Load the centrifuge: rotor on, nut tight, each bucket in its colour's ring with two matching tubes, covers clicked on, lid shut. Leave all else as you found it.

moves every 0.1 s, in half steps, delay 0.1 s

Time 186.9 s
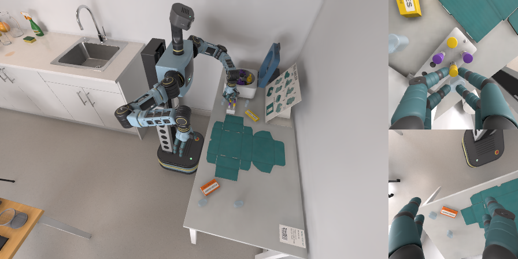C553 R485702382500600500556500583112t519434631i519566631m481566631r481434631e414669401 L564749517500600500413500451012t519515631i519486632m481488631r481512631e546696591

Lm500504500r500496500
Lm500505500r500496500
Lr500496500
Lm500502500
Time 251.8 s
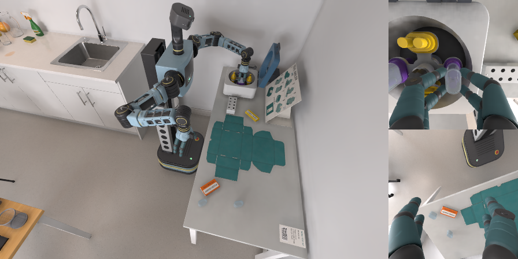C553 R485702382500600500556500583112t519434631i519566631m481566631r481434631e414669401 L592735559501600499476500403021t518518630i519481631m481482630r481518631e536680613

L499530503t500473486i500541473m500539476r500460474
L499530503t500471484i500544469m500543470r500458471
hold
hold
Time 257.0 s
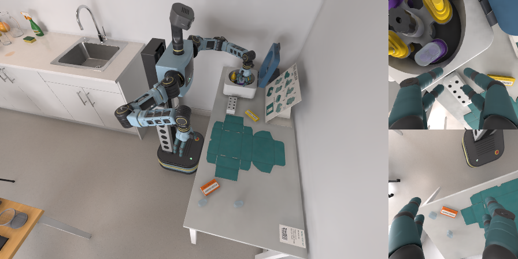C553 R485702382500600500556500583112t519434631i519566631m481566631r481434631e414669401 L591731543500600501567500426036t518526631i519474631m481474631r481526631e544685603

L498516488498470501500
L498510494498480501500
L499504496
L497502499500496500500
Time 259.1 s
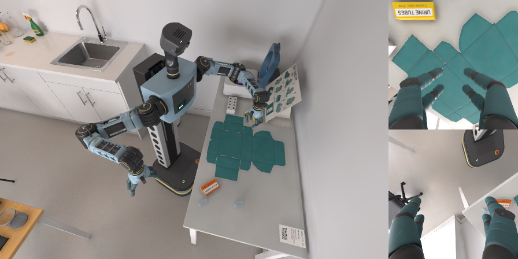C553 R435702326500600500582500557112t519434631i519566631m481566631r481434631e375669369 L590734437500600500553500415036t518526631i519474631m481474631r481526631e568687510

B521435436
B521437438
B520440442
B518445447
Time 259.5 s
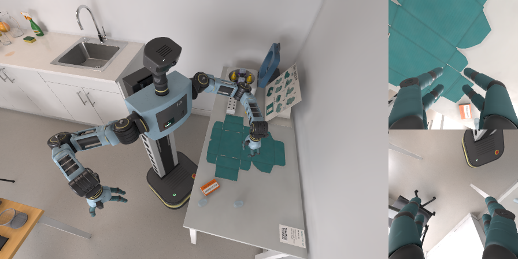C553 R401702304500600500591500540112t519434631i519566631m481566631r481434631e350669359 L574734384500600501535501406036t518526631i519474631m481474631r481526631e567687460

B516450451
B515456457
B513463464
B510471471
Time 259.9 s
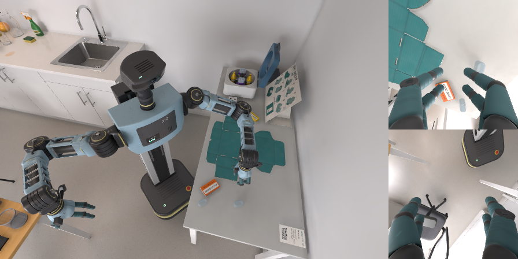C553 R371703292500600500596500526112t519434631i519566631m481566631r481434631e330669354 L555734345500600501521500402036t518526631i519474631m481474631r481526631e560687421

B508479478
B505487487
B502494495
hold
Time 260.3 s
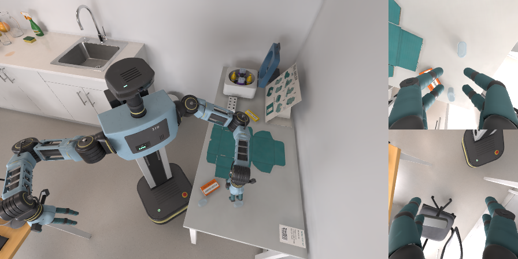C553 R358703289500600500598500520112t519434631i519566631m481566631r481434631e320669352 L544734328500600501514500401036t518526631i519474631m481474631r481526631e554687404

hold
hold
hold
hold
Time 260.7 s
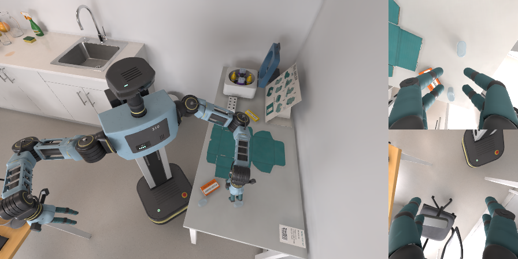C553 R358702289500600500598500520112t519434631i519566631m481566631r481434631e320669352 L544734329500600500514500401036t518526631i519474631m481474631r481526631e554687404

hold
hold
hold
L510516499t500502500i500498500m500498500r500502500
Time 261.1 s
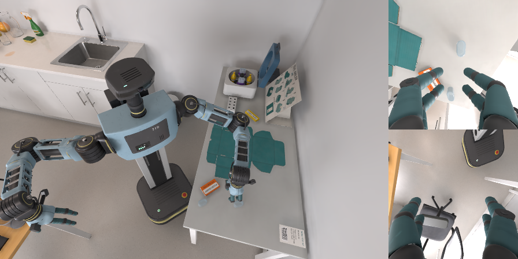C553 R358702289500600500598500520112t519434631i519566631m481566631r481434631e320669352 L544734328500600500514500401036t518526631i519474631m481474631r481526631e554687404

L520536495
L534562488r500502500
L544578487
L552590485m500499500
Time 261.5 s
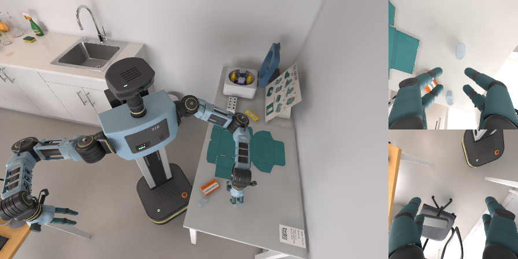C553 R358702289500600500598500520112t519434631i519566631m481566631r481434631e320669352 L547739327500600500514500401039t518528631i519473631m481473631r481527631e553688403

L552590485497498499500
L542580488
L529568492
L516556499
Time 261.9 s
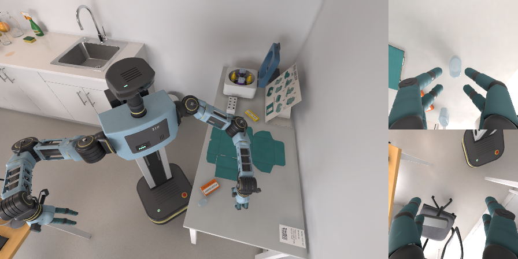C553 R358702289500600500598500520112t519434631i519566631m481566631r481434631e320669352 L555753324499600500515500401039t518528631i519472631m481472631r481528631e551692400

L506544500
L503528501
L501514502500500500500
hold
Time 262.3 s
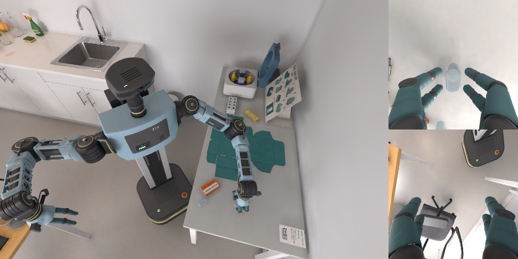C553 R358702289500600500598500520112t519434631i519566631m481566631r481434631e320669352 L557761324500600500515500401039t518528631i519472631m481472631r481528631e550694399

hold
hold
Lt500495500i500506500m500507500r500494500
Lt500489500i500512500m500513500r500488500
Lt500489500i500512500r500488500
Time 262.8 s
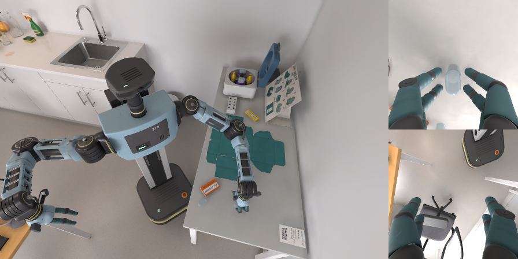C553 R358702289500600500598500520112t519434631i519566631m481566631r481434631e320669352 L557762324500600500515500401038t518527631i519473631m481473631r481527631e550695399

Lt500499500i500503499m500504499r500497499
Lt500496498i500508497m500510496r500491496
Lt500490496i500517493m500518492r500482492
L499496503t500486494i500521491m500522490r500477490
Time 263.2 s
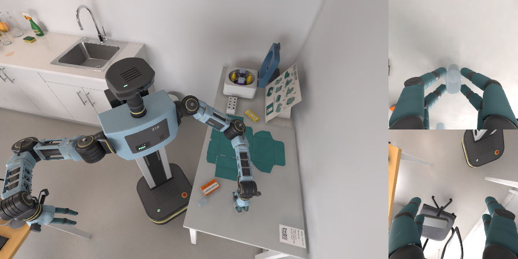C553 R358702289500600500598500520112t519434631i519566631m481566631r481434631e320669352 L557762324500600500515500401023t518520631i519481631m481481631r481520631e550695399

L500476506500498500500t500487495r500478491
L502450512500494500500t500488496i500519492
L508420529500484500500t500491497i500516494m500517493r500482493
L512396549500474500500t500493498i500514495m500515494r500484494
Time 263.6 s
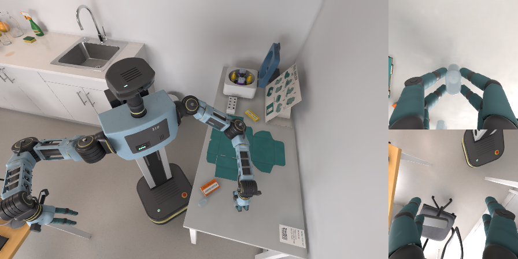C553 R358702289500600500598500520112t519434631i519566631m481566631r481434631e320669352 L557759324500600500516500401020t519518630i519482630m481482631r481519630e550693400

L517382562500466500500t500491497i500516494m500517493r500482493
L519374568500462500500t500489497i500518493m500520492r500479492
L519376569501462502500t500488496i500519492m500521491r500478491
L516380566501464502500
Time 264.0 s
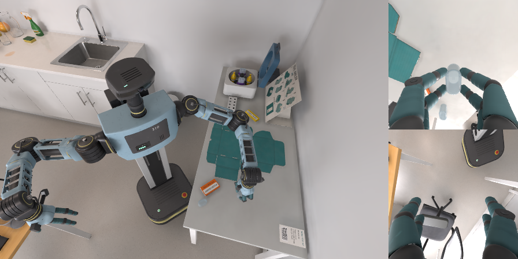C553 R358702289500600500598500520112t519434631i519566631m481566631r481434631e320669352 L559741333501600499532499405020t519518630i519482630m481482631r481519630e555686410

L515400556501470502500
L510424543503478501500
L507454527503486501500
hold
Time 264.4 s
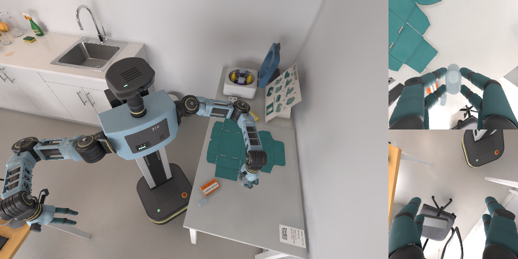C553 R358702289500600500598500520112t519434631i519566631m481566631r481434631e320669352 L562724342500600499549499413020t519518630i519482630m481482631r481519630e556679418

Lt499491497i500516494m500517493r500482493
L499498503t499493498i500513496m500514495r500485495
hold
Li500513495
hold
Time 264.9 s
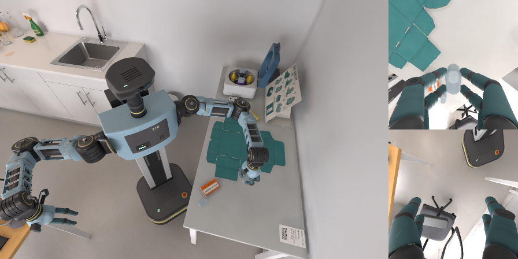C553 R358702289500600500598500520112t519434631i519566631m481566631r481434631e320669352 L562721344500600500551500414020t518519630i519482630m481482631r481519631e557678419

hold
B499504504
B496512512
B493521521
B491529530
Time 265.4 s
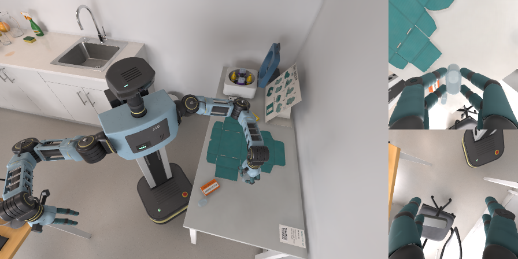C553 R360703288500600500598500521112t519434631i519566631m481566631r481434631e322669352 L564721346500600500553500415020t518519630i519482630m481482631r481519631e558678422

B489537538
B486544545
B483550551
B481555556
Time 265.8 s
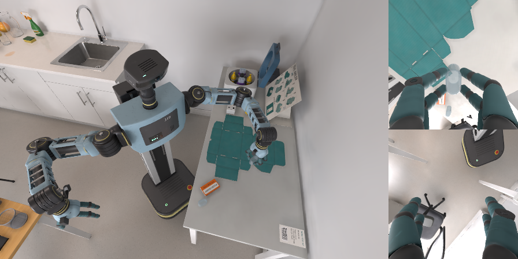C553 R383702294500600500595500532112t519434631i519566631m481566631r481434631e338669353 L580721374500600500562500421020t518519630i519482630m481482631r481519631e564678449

B479559561
B478562565
B477564568
B476566568
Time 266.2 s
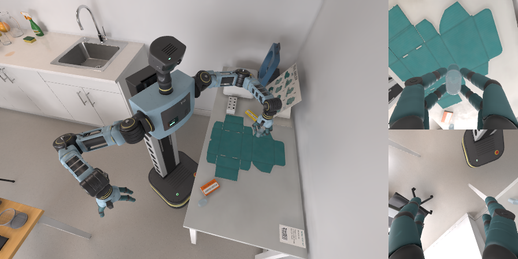C553 R419702309500600500588500548112t519434631i519566631m481566631r481434631e364669358 L597721423500600500575500434020t518519630i519482630m481482631r481519631e569678493

B476566568
B477565568
B478563566
B479560562
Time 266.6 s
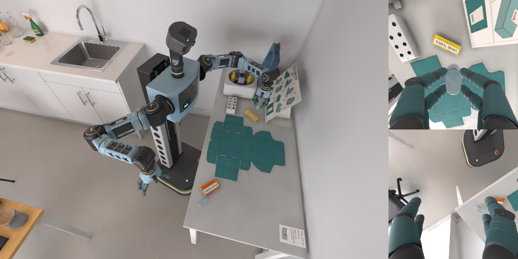C553 R455702333500600500576500565112t519434631i519566631m481566631r481434631e391669370 L606721482500600500587500450020t518519630i519482630m481482631r481519631e564678544

B480556557
B482551552
B485544546
B488537539
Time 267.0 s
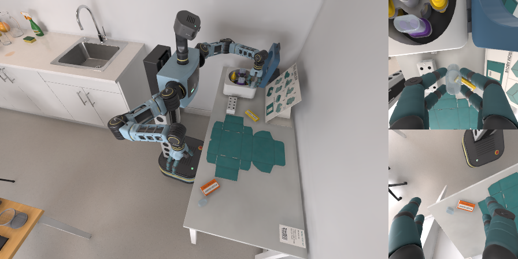C553 R482702360500600500563500578112t519434631i519566631m481566631r481434631e412669384 L604721532500600499594500466020t518519630i519482630m481482631r481519631e552678586

B491530531
B493523523
B496514515
hold
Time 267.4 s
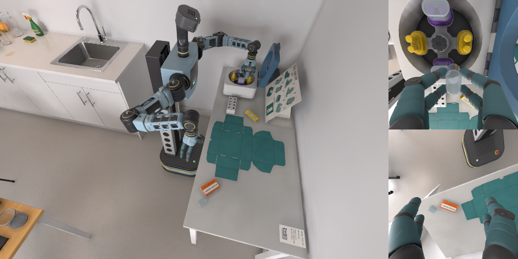C553 R494702376500600500555500583112t519434631i519566631m481566631r481434631e423669393 L600721560500600499597500476020t518519630i519482630m481482631r481519631e542678608

hold
hold
hold
hold
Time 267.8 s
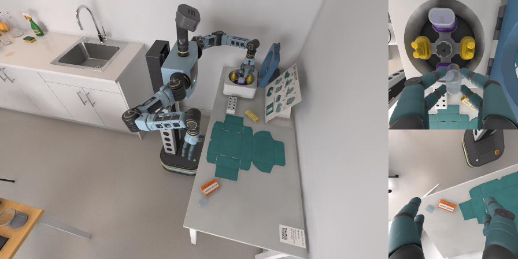C553 R496703377500600500554500584112t519434631i519566631m481566631r481434631e424669394 L599721561500600500597500477020t518519630i519482630m481482631r481519631e541678610

hold
L516500516
L537502528
L561504543500502500500
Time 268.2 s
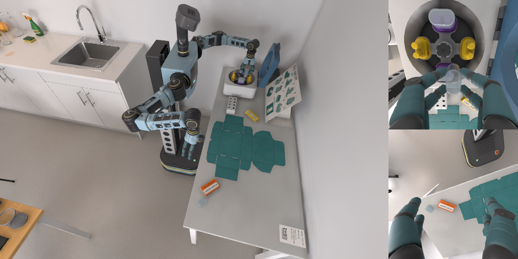C553 R496702377500600500554500584112t519434631i519566631m481566631r481434631e424669394 L599721563500600500597500477020t518519630i519482630m481482631r481519631e541678610

L573508553t500492497i500514494m500515494r500484494
L563512548t500490496i500516493m500517493r500482493
L544518536t500489496i500518492m500520492r500479492
L523514519t500488495i500519492m500520491r500478491
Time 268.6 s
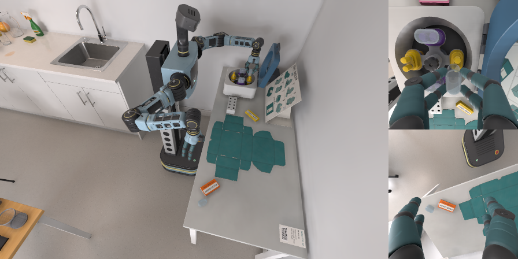C553 R496702377500600500554500584112t519434631i519566631m481566631r481434631e424669394 L610723570499600499597501476020t518519630i519482630m481482631r481519631e544679607

Lt500488496
Lt500493498i500512496m500514495r500485495
hold
hold
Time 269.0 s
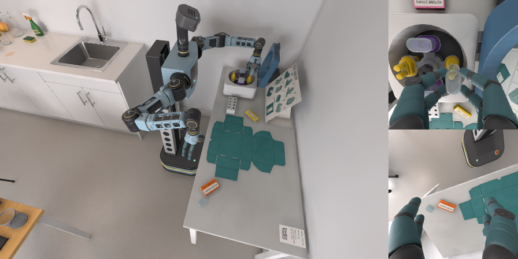C553 R496702377500600500554500584112t519434631i519566631m481566631r481434631e424669394 L613724572499600500597500476020t519519630i519482630m481482631r481519631e545679606

L499500503i500513495
hold
L492508501501500497500
L486518496
L488524496
L493528498
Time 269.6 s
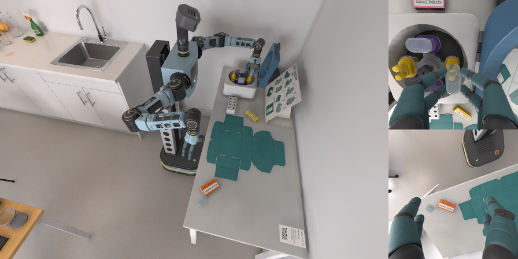C553 R496702377500600500554500584112t519434631i519566631m481566631r481434631e424669394 L613726572500600500597500476020t519519630i519482630m481482631r481519631e545680606

L496528501
L498530501
L498530501
L498528501
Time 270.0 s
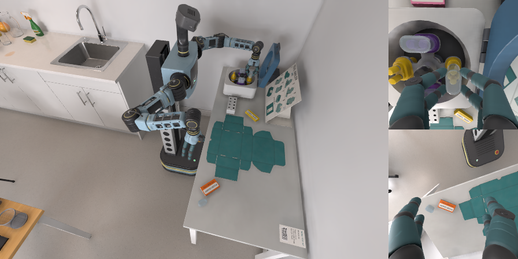C553 R496702377500600500554500584112t519434631i519566631m481566631r481434631e424669394 L612731572501600500597499476020t519519630i519482630m481482631r481519631e544681607

L498518501
hold
hold
hold
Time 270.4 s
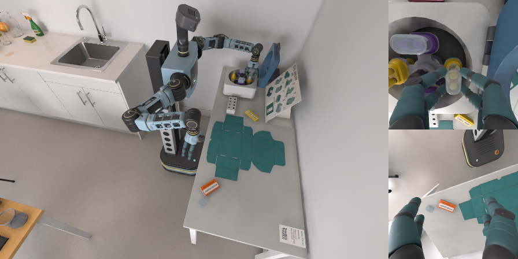C553 R496702377500600500554500584112t519434631i519566631m481566631r481434631e424669394 L612734572501600500597500476020t519519630i519482630m481482631r481519631e544682607

hold
hold
hold
L497500499
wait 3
L498510501t500487495i500522490m500523490r500476489
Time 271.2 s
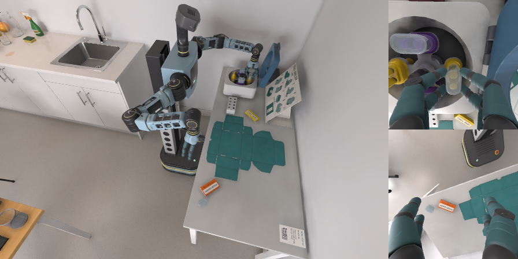C553 R496702377500600500554500584112t519434631i519566631m481566631r481434631e424669394 L612734572501600500597499476020t519519630i519482630m481482631r481519631e544682607

L498518501t500480491i500530484m500531483r500467483
L498524501t500478490i500532482m500534481r500465480
L498530501t499476488i500536478m500537477r500461476
L498530501t499474486i500539474m500540473r500458472
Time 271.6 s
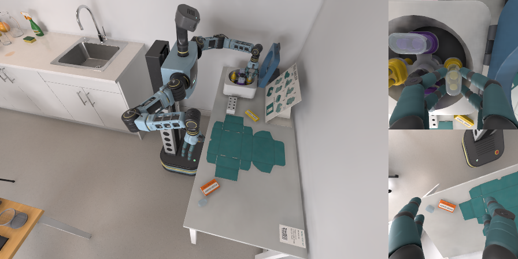C553 R495702377500600500554500584112t519434631i519566631m481566631r481434631e424669394 L612735571501600500597499476018t519518629i519483630m481483630r481519630e544682606

Lt499473485i500540472m500542470r500457470
Li500540472
L498524501
L498514501
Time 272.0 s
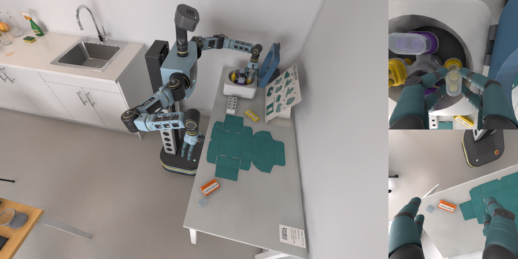C553 R495702377501600500554500584112t519434631i519566631m481566631r481434631e424669394 L612736571502600500597498476017t519518629i519484629m481483630r481519630e544682606

L498502501
L498492501
L498486501
L498484501
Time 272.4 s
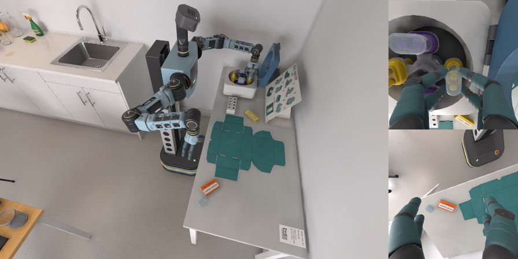C553 R496702377500600500554500584112t519434631i519566631m481566631r481434631e424669394 L612735571500600500597500476017t519517629i519484629m481483630r481519630e544682607

Lt499475487i500538475m500539473r500459473
Lt499480491i500531483m500533481r500466481
Lt499481492i500529484m500531482r500467482
hold
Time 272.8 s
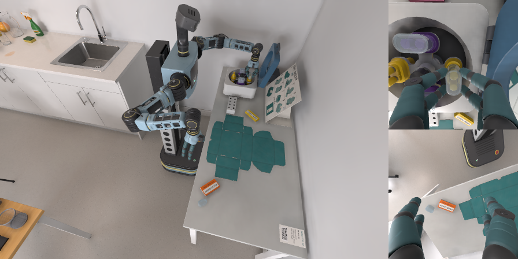C553 R496702377500600500554500584112t519434631i519566631m481566631r481434631e424669394 L612733571501600500597499476018t519518629i519483629m481483630r481519630e544682607

Lm500532482
L498502501
L498510501
L498514501
hold
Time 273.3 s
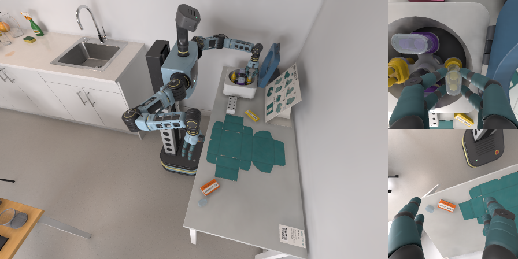C553 R496702377500600500554500584112t519434631i519566631m481566631r481434631e424669394 L612734571501600500597499476018t519518629i519483629m481483630r481519630e543682607

hold
hold
Lt500486494i500523489m500525488r500475488
Lt500495498i500508497m500509497r500491497
Lt500501500i500499500m500499500r500501500
